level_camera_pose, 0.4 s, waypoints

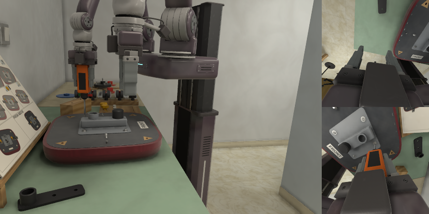R -289 137 914, 0 100 3, -100 0 -1, 46. L -74 87 554, 0 100 1, -27 -1 96, 68. Base. Camera 1156, 1 23 97, 100 -4 0
R428534478500600503400500499046 L481522389500600501473499596068 B500500500

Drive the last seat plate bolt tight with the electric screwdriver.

R428536479500600503400500499037 L482522389500600501473499596068
